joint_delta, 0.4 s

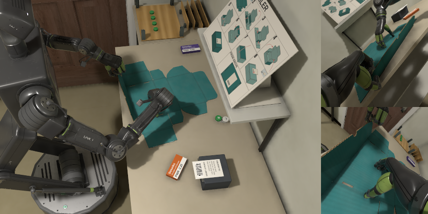R joints 39 15 -33 79 64 -84 -56, 494 -56 15, 1 1 -100, 4 100 1, 90, tips 15 -7 124, 21 99 125, 5 95 124, -12 100 122, -28 99 105. L joints -8 47 -18 130 36 -40 6, 386 156 47, 30 -23 -92, -75 54 -38, 4, tips 16 -19 106, 20 -33 79, 6 -44 74, -10 -40 66, -21 -39 60. Torso joints 396. Base. Camera 204 -891 1184, 22 56 -80, 94 -33 2

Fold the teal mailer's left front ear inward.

R495497488479486504494498t500503500i500500500m499503502r500500500 L505498496494501500498501t500500500i500501500m500500500r500500501l501500500 B500500500
